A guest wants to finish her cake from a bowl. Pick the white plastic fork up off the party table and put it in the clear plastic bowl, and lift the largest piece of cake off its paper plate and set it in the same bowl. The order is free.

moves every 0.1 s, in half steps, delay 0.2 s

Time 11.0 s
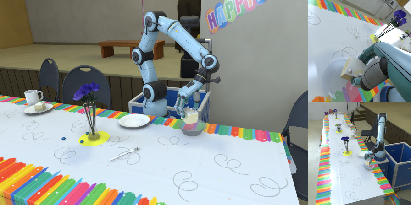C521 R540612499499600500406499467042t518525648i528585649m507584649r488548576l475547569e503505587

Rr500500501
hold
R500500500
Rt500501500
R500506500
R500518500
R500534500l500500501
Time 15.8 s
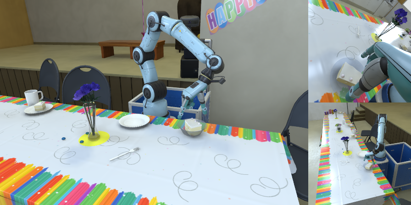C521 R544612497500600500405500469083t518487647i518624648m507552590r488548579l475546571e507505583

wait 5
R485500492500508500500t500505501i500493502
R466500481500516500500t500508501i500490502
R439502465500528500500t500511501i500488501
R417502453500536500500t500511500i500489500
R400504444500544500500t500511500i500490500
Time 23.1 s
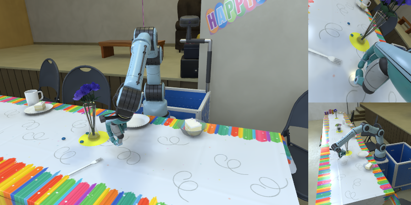C521 R456622448500600500445500584000t521542628i522569629m508551582r488549572l474548565e489524525

R443504470r500500502l501500502
R445504469500496500500l501500502
R445504469498496501500
R445502469498494501500l500500501
R445504469
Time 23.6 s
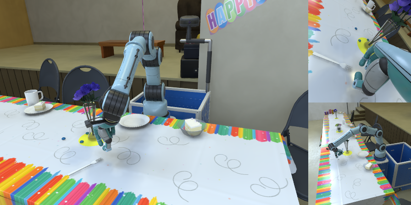C521 R445623441500600501443500582011t521536628i521576630m508551588r488548579l474547570e484528519

R446504471500494500500
R444504471
R446504471498496501500
R446508471498496501500
R449512472
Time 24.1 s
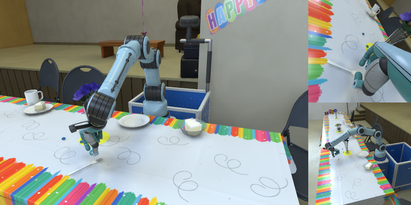C521 R433623435501600501440500580011t521536628i521576630m508551588r488548579l474547571e479533513

R460520477499496503500
R473530486
R488526493
hold
R499504498500500500500
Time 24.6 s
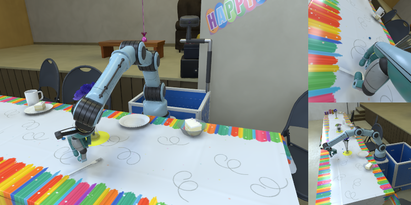C521 R424626430500600500438500578011t521536628i521576630m508551588r488548579l474547571e474538509

hold
hold
hold
R501514502
R501528502
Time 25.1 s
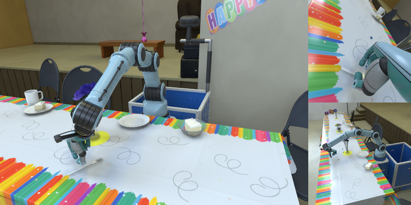C521 R423628429500600500438500578011t521536628i521576630m508551588r488548579l474547571e474539508

R501544502
R500548500
R500542500
R500534500t500501500i500498500
R500520500t499505500i500495500
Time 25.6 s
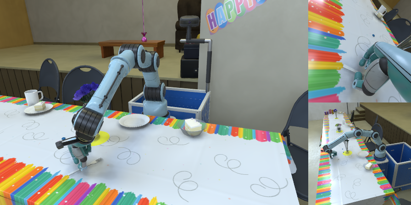C521 R423635429500600500438500578011t521536628i521576630m508551588r488548579l474547571e474541507

R500512500
Ri501495500
Ri500495500
Ri500495500
Rt500502500i500495500
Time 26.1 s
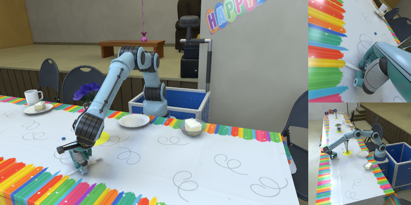C521 R423639429500600500438500578003t520540628i522570630m508551588r488548579l474547571e474543506

Rt501503500i501495500
Rt501504500i501495500
Rt500504500
Rt500501499i500499499
Rt500503498i500497498m500500497r500500497l501500498
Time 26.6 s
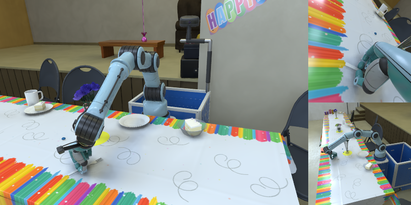C521 R423639429500600500438500578000t521543628i523564630m508551588r488548579l474547571e474543506

Rm500500496r500500496l501501497
Rt501504498i501496498
Rm500500496r500500496l501500497
R501498502m500500496l500500497
R500492500m500500496r500500497
R500484500m500500496r500501497l500501497
